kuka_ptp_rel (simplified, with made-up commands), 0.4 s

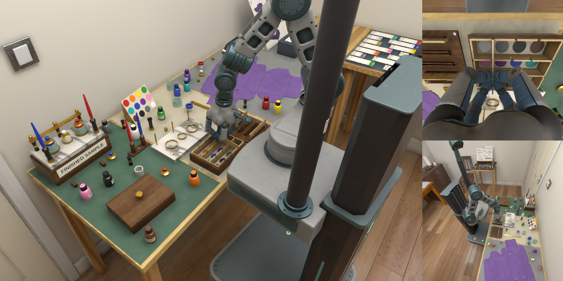R joints 83 -121 20 133 5 22 -14, 340 4 818, 12 -1 -99, 64 77 7, 2, tips 0 -10 156, 11 0 156, 0 11 156, -10 0 156. Torso joints 569. Base. Camera -266 662 1595, 53 -53 -67, -73 -68 -3

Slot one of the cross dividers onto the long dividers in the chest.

PTP_REL {A1 -1.92, A2 3.94, A3 2.49, A4 -3.09, A5 -2.39, A6 4.21, A7 -1.19}
GRIP(0.0)
SET_middle({middle_x 1.0, middle_y 0.5, middle_z 0.3})
SET_ring({ring_x 0.0, ring_y 0.0, ring_z -1.0})
